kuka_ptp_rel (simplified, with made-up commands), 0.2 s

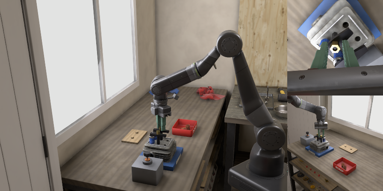R joints -43 32 84 0 64 135, 466 283 162, 0 0 -100, -100 5 0, 26. Torso joints 438. Base. Camera -633 1105 785, 79 -52 -31, -56 -83 -4

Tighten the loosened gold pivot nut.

PTP_REL {A1 -0.03, A2 -0.06, A3 0.05, A4 -0.07, A5 -0.04, A6 -23.10}
